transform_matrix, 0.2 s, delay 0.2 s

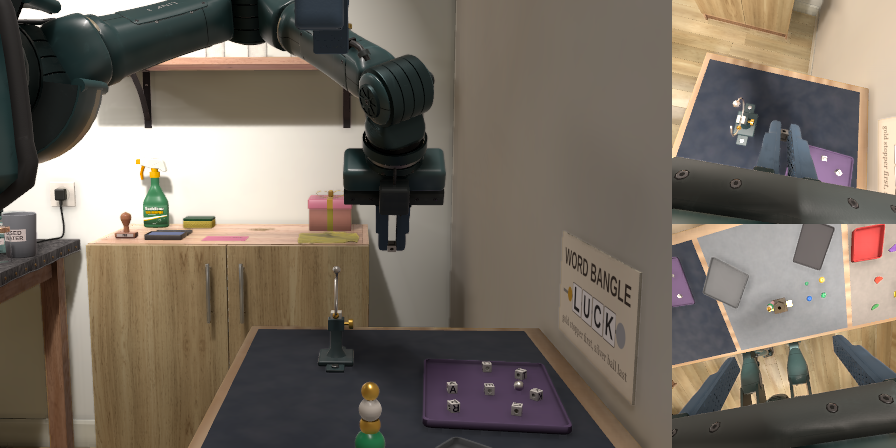R 391 -144 1059, 0 0 -100, 0 -100 0, 110. L 447 337 866, 1 57 -82, 100 -2 0, 10. Base. Camera 410 -529 1008, -3 99 -14, 100 4 0
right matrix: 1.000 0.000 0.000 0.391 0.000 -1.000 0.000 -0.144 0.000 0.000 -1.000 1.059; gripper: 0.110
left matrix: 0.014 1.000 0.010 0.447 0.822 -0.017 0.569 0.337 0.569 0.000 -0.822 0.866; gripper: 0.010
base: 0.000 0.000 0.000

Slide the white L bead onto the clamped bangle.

left matrix: -0.003 1.000 0.001 0.392 0.753 0.002 0.658 0.350 0.658 0.002 -0.753 0.853; gripper: 0.007
